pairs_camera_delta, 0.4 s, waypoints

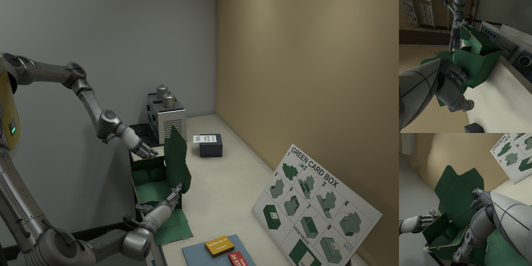R -167 236 1247, -31 -33 89, 91 -38 18, 104, tips 8 -19 128, 30 154 104, 8 119 131, -5 121 128. L -217 95 1461, 68 46 57, -42 -39 82, 52, tips 13 -17 134, 25 -84 135, 7 -85 135, -12 -85 132. Base. Camera 1651, -1 -90 -43

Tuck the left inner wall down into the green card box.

R: position x=+1 y=+5 z=+2 rotation rx=-0.7 ry=-0.9 rz=+1.8 thumb thumb_x=+0 thumb_y=+1 thumb_z=+0 index index_x=-2 index_y=+4 index_z=-5 middle middle_x=-1 middle_y=-2 middle_z=+0 ring ring_x=-7 ring_y=-8 ring_z=+3 | L: position x=+2 y=+3 z=-5 rotation rx=-0.1 ry=+0.4 rz=+0.3 grip=+1 thumb thumb_x=+0 thumb_y=+0 thumb_z=+0 index index_x=+0 index_y=-1 index_z=+1 middle middle_x=+0 middle_y=+0 middle_z=+0 ring ring_x=+0 ring_y=+0 ring_z=+0 | base forward=+0 left=+0 turn_left=+0.0
